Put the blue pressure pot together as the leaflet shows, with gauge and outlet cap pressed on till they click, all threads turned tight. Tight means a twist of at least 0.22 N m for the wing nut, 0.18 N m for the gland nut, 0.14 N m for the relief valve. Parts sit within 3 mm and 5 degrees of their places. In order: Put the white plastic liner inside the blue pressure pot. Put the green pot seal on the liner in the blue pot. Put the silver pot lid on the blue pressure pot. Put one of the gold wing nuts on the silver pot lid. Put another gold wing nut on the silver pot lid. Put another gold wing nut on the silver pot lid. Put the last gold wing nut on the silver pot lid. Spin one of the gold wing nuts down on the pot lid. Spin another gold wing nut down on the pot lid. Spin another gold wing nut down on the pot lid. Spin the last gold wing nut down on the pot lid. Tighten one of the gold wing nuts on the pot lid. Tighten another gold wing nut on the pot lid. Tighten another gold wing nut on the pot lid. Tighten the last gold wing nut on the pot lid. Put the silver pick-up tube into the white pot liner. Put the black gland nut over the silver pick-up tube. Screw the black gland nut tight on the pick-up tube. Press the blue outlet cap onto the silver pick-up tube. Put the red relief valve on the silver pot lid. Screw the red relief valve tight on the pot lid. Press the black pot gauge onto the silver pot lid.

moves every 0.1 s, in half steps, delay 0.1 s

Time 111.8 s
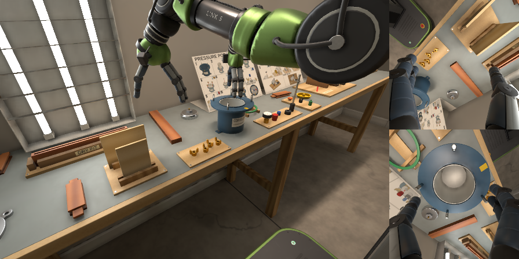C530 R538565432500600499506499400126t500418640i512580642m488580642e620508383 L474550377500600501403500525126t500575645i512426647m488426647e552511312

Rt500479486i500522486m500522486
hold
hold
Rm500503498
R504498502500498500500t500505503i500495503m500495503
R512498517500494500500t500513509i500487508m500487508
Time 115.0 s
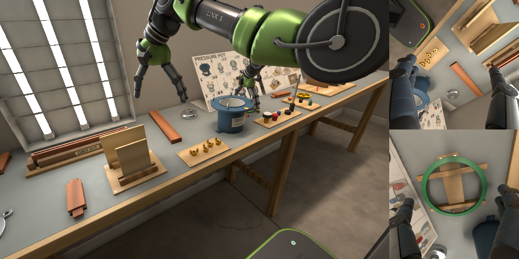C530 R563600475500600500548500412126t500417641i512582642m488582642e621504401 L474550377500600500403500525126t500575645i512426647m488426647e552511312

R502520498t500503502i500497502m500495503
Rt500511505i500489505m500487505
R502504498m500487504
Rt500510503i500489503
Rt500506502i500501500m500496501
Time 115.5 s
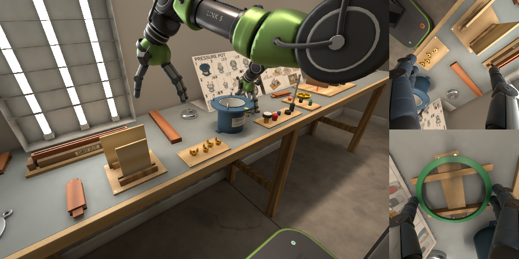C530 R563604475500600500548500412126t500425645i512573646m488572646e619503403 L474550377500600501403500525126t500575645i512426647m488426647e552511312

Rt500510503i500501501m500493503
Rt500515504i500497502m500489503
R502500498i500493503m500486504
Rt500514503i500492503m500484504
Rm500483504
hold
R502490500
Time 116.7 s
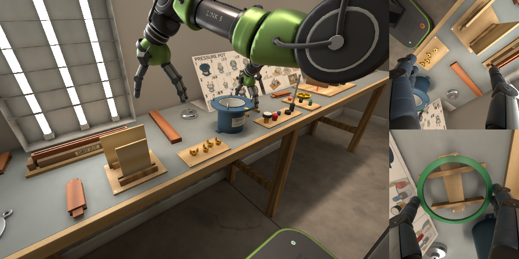C530 R563594475500600500548500412126t500428645i512573647m488573645e623506398 L474550377500600500403500525126t500575645i512426647m488426647e552511312

R497378492i500494502
R492372483
R478386460
R463412432
R448444405
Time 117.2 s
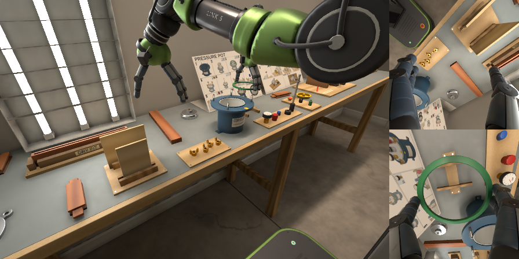C530 R561572472500600500548500412126t500428645i512573647m488573645e627508392 L474550377500600500403500525126t500575645i512426647m488426647e552511312

R440472390
R435488384
R435498380
R436498386
R440500392
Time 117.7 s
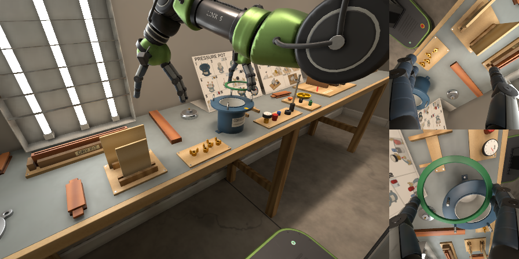C530 R546567446500600500548500412126t500428645i512573647m488573645e627509384 L474550376500600500403500525126t500575645i512426647m488426647e552511312

R450500409i500495502m500483505
R460500426
R474500448
R487498471
hold
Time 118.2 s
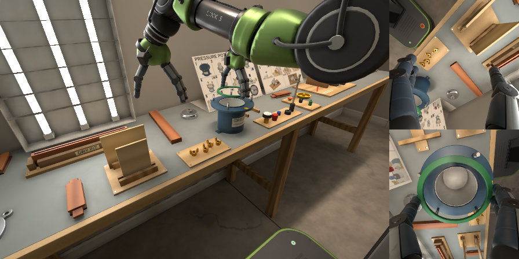C530 R538567432500600500548500412126t500429645i512574647m488573646e626509382 L474550376500600500403500525126t500575645i512426647m488426647e552511312

hold
hold
R502502500500500498500
R502504502500500496500
hold
R502504500
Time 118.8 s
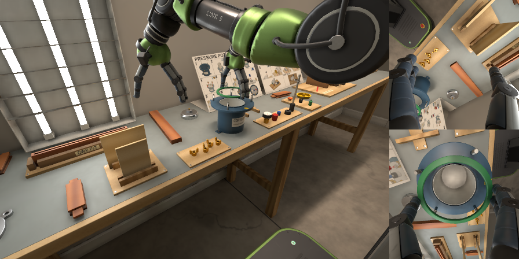C530 R538567432501600500548499412126t500429645i512574647m488573646e625509382 L474550377500600501403500525126t500575645i512426647m488426647e552511312

R504512500t500513504m500481505
R504522500
R504530500
R502532498i500496501m500482504
R502534498
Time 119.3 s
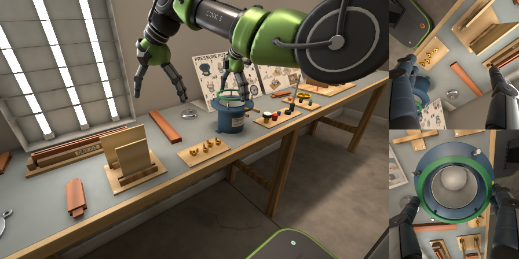C530 R538571432502600500548499412126t500428645i512573647m488572646e624509382 L474550377500600501403500525126t500575645i512426647m488426647e552511312

R502532498
R502522498
R502510500
hold
hold
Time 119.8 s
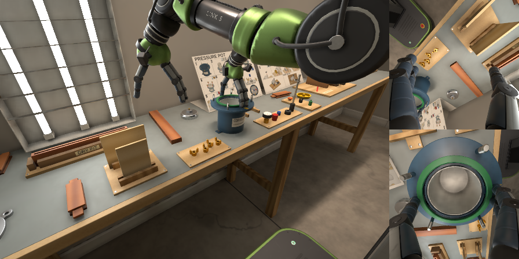C530 R538577432502600500548499412126t500428645i512573646m488572646e624509382 L474550377500600500403500525126t500575645i512426647m488426647e552511312

hold
Rt500507502i500498500m500491502
R502496498t500499500i500500501m500500501
Rt500498500i500502500m500501500
R502492498t500497500i500503499m500502500
R502478500t500497500i500504498m500503500
R502460500t500493497i500506496m500506497
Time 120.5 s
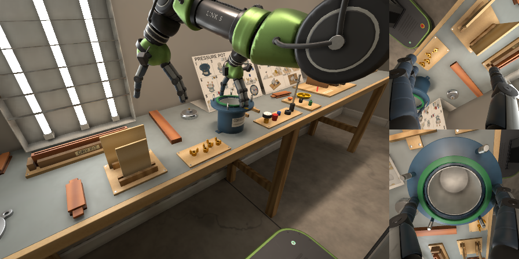C530 R538576432502600500548499412126t500425644i512575646m488574646e624509382 L474550377500600500403500525126t500575645i512426647m488426647e552511312

R502450500t500495498i500503498m500504498
R502452498i500501499
R502466498m500501500
hold
R502492500t500501500
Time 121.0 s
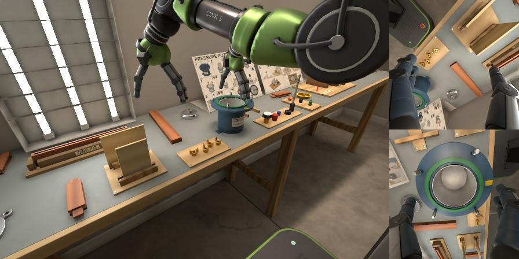C530 R538568432502600500548499412126t500419642i512579644m488579643e625509382 L474550377500600501403500525126t500575645i512426647m488426647e552511312

R502496500
hold
hold
R504474500 L493504489500484500500t500492500i500509500m500509500
R508450501502502500500 L481510476500466500500t500488500i500512500m500512500
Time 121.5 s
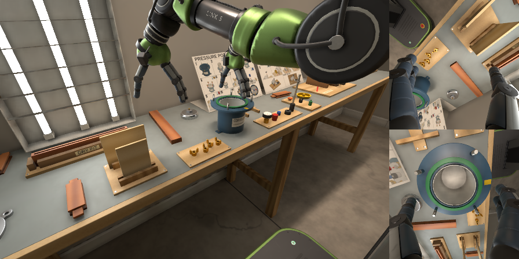C530 R538567432502600500548499412126t500420642i512579644m488579644e625509382 L474550376500600501403500525126t500575645i512426647m488426647e552511312

R530430513500508500500 L466516461500442498500t500488500i500511500m500511500
R557428526500514500500 L454522451500426498500t500489499i500511499m500511499
R589444543500522500500 L448524443500414498500t500489500i500511500m500511500
R612466554500526500500 L443526440498406500500t500489500i500511500m500511500
R627484561500530500500 L443526438498404500500t500488500i500512500m500512500
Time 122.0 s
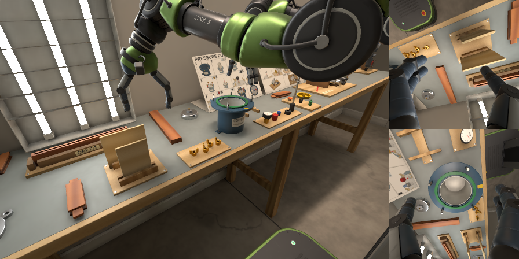C530 R548554437502600500540499408126t500420642i512579644m488579644e629510381 L465555368502600501402502478094t500557646i512445647m488445647e548511315

R633490562500532500500 L443528438498404500500t500488500i500512500m500512500
R634494564500532500500 L443528438500404498500t500489500i500512500m500512500
R634494564502532500500 L441528438500404498500t500488500i500512500m500512500
R632494564502532500500 L443526440500406500500t500488500i500512500m500512500
R631492562502532500500 L448524443500414500500t500488500i500512500m500512500
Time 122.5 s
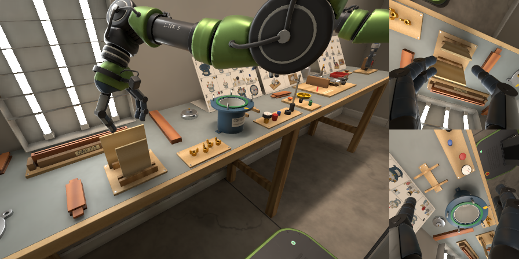C530 R578552452500600499516499401126t500420642i512579644m488579644e642511375 L452562354502600503446504416057t500537646i512464647m488464647e534509323

R631492562502532500500 L457520452500428500500t500496499i500504499m500504499
R633494562502532500500 L468514463500446500500t500485497i500511498m500511498
R627494561502532500500 L482506478500468500500t500496499i500503499m500503499
R617494556502528500500 L493502489t500486496i500511498m500511498
R595494546502524498500 Lt500504501i500498501m500498501
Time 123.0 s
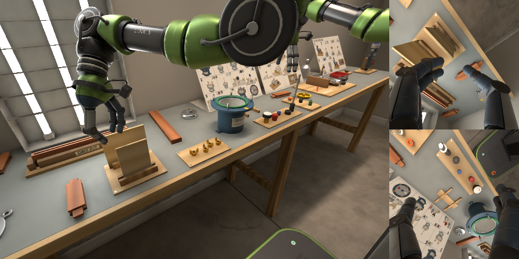C530 R605551464499600500493500400126t500420642i512579644m488579644e644511372 L445565347501600504480504402033t500524644i512475645m488475645e526507325

R572496535502518498500
R545498521
hold
hold
hold
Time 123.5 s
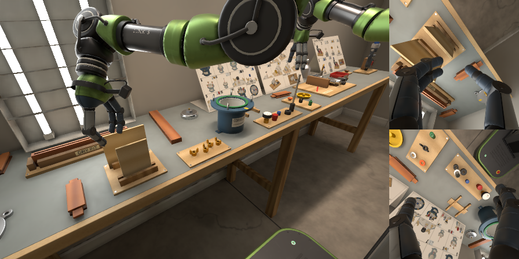C530 R614551469500600500485500401126t500420642i512579644m488579644e643511373 L445565347501600504480504402039t500529645i512472646m488472646e526507325

R502498498500500500500
hold
B500502500
B501509500
B502518500
B502527500
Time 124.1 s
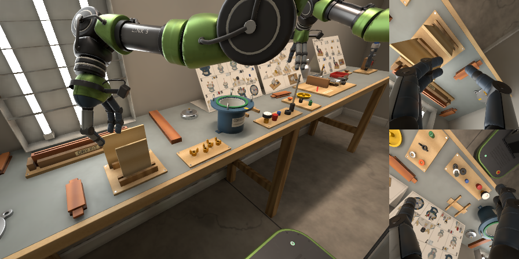C530 R612551468500600500485500401126t500420642i512579644m488579644e640511371 L443564346500600503480503402040t500529645i512472646m488472646e523507323

R491496495 B503536501
B504544501
B505550500
B505555500
B505559501
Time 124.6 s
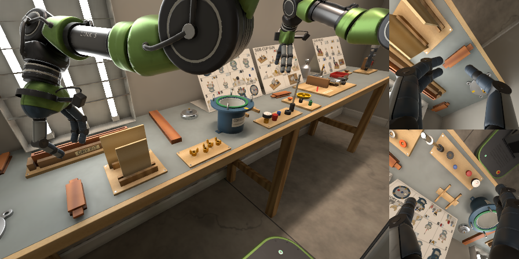C530 R591551457500600500485500401126t500420642i512579644m488579644e624511363 L422565335501600504480504402040t500529645i512472646m488472646e506507314

B505561501
B505562500
B505562500
B505560501
B505556501
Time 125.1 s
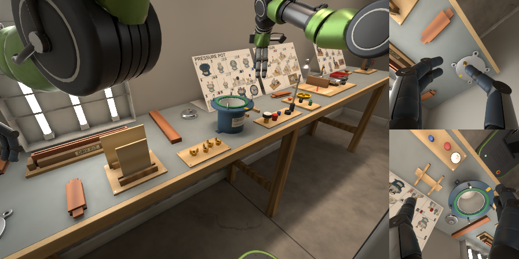C530 R561550441500600500486500401126t500420642i512579644m488579644e594511346 L393565318501600504480504402040t500529645i512472646m488472646e477507298

B505551500
B504545500
B503538501
B503530501
B502521500
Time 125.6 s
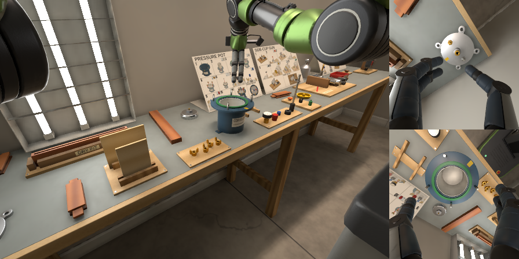C530 R539550429500600500486500401126t500420642i512579644m488579644e571511334 L370565305501600504480504402040t500529645i512472646m488472646e454507285

B501511500
hold
hold
hold
hold
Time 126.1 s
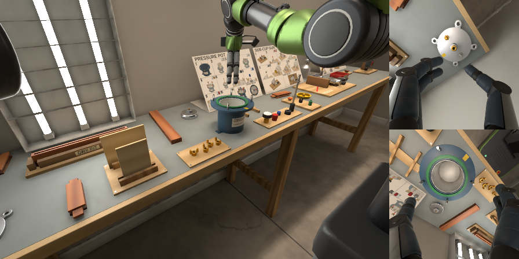C530 R536551427500600500486500401126t500420642i512579644m488579644e565511331 L367565304500600504480504402040t500529645i512472646m488472646e449507282

hold
hold
hold
hold
hold
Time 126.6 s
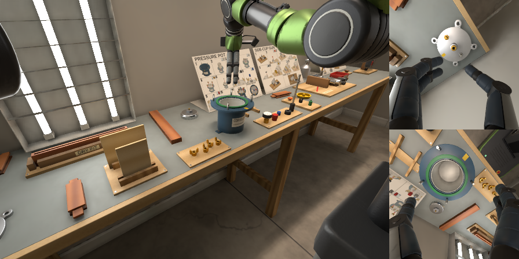C530 R535550427500600500486500401126t500420642i512579644m488579644e565511331 L367565303501600504480504402040t500529645i512472646m488472646e448507282

L504518502
L504542502
L504570502
L502590504
L502598504
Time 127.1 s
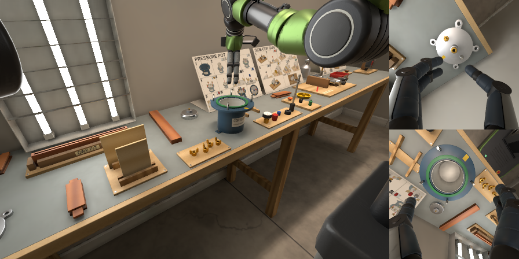C530 R535551427500600500486500401126t500420642i512579644m488579644e565511331 L367575304501600504480504402040t500529645i512472646m488472646e447506282

L502596504
L504582504
L504562502
L504536502
hold
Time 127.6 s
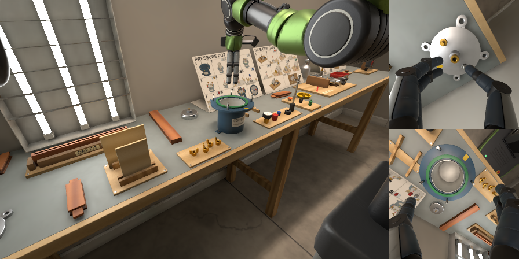C530 R535551427500600500486500401126t500420642i512579644m488579644e565511331 L367591305501600504480504402040t500529645i512472646m488472646e443505285

hold
L502500498
hold
hold
L502514498
L502528498
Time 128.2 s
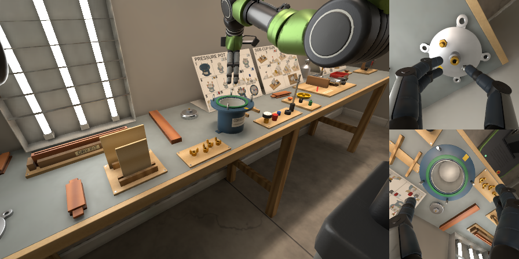C530 R535551427500600500486500401126t500420642i512579644m488579644e565511331 L368593305501600504480504402040t500529645i512472646m488472646e443505285

L500542498500502500500
L500546498
L500544496
L502538496
L502526498
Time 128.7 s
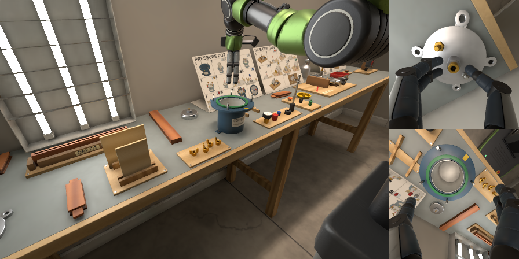C530 R535551427500600500486500401126t500420642i512579644m488579644e565511331 L367601305501600504479504402040t500529645i512472646m488472646e439503287

Lt500497500i500504500m500504500
L500504500t500496500
L502502500i500505500m500505500
L502502500t500496500i500505500m500505500
Lt500496500i500504500m500504500
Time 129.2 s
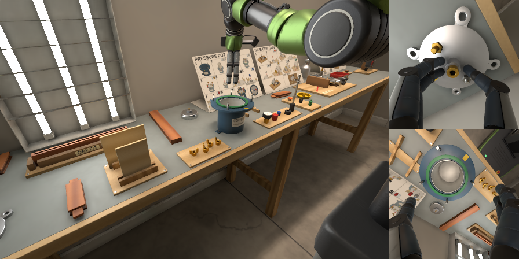C530 R535551427500600500486500401126t500420642i512579644m488579644e565511331 L367604305501600504479504402032t500525645i512476646m488476646e437502288

Li500504500m500504500
L502500498t500496500i500504500m500504500
Lt500496500i500504500m500504500
Li500504500m500504500
Lt500501500i500500501m500500501
Lt500490496i500508497m500508497
L502488500498498500500t500479490i500517493m500517493
L502468500500496500500t500471485i500524489m500524489
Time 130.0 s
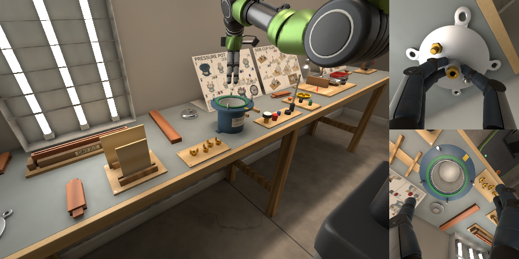C530 R535551427500600500486500401126t500420642i512579644m488579644e565511331 L367604304501600503480504402018t500518644i512483646m488483646e436502288

L504454502500480500500t500473486
L511454505500458500500i500524489m500524489
L515460506500438500500
L519468510500426500500
L517474510502422500500
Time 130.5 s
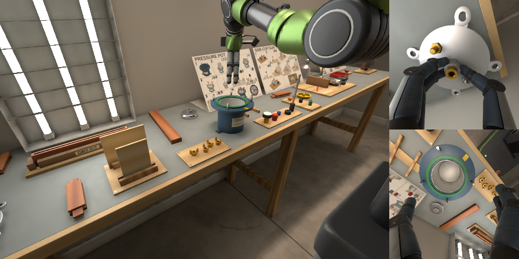C530 R535550427500600500486500401126t500420642i512579644m488579644e565511331 L369597306499600504510504401017t500517643i512483646m488483646e438502287

L517482510504420502500
L515486510504420502500
L517490510504420502500
L517490512504420502500
L517490512504420504500
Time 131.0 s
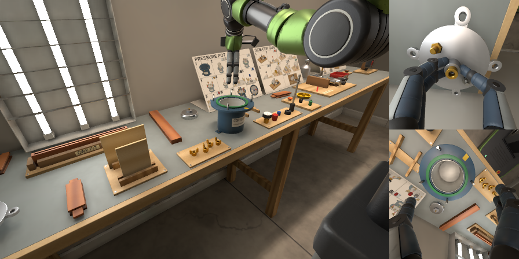C530 R535550427500600500486500401126t500420642i512579644m488579644e565511331 L372595308496600505559506419017t500517643i512483646m488483646e436501287

L518490514504420504500
L520488516504420502500
L520484520502420502500
L523480526500420500500
L523476530500420498500
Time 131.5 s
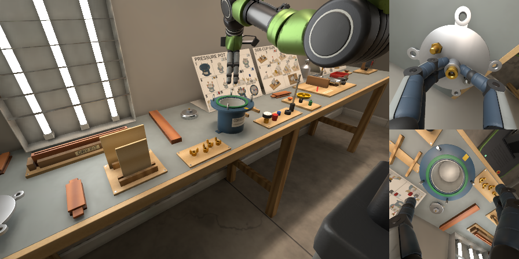C530 R535550427500600500486500401126t500420642i512579644m488579644e565511331 L376592312491600502595510471017t500517643i512483646m488483646e438503285

L528472533501420494500
L530466539501420494500t500475488
L535458545501420494500
L544444556502424496500
L554428569502428496500
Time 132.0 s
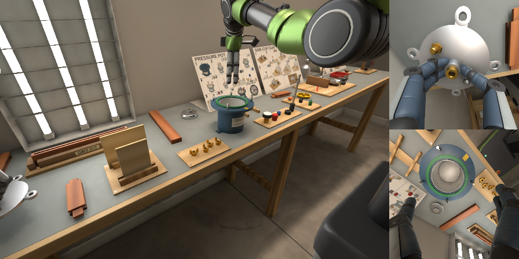C530 R535551427500600500486500401126t500420642i512579644m488579644e565511331 L381587320494600498597507523017t500517643i512483646m488483646e442505284

L563416578504432498500
L569408583504434498500
L573408585502438498500
L576412586502440498500
L584424588502446498500
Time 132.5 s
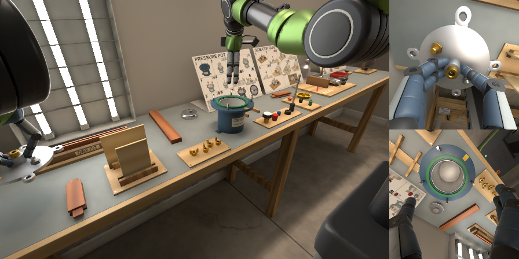C530 R535551427500600500486500401126t500420642i512579644m488579644e565511331 L394569337496600496575505566017t500517643i512483646m488483646e455508281

L594442587504454500500
L606464585502462500500
L612480585502468500500
L615490582502472500500
L617496582502474500500
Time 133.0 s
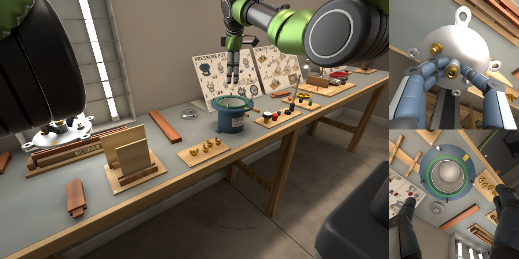C530 R535551427500600500486500401126t500420642i512579644m488579644e565511331 L417560357498600496550505586017t500517643i512483646m488483646e466510279

L617498582502476500500
L617498582502476500500
L615498582502476500500
L615498582502476500500
L613498578502476500500
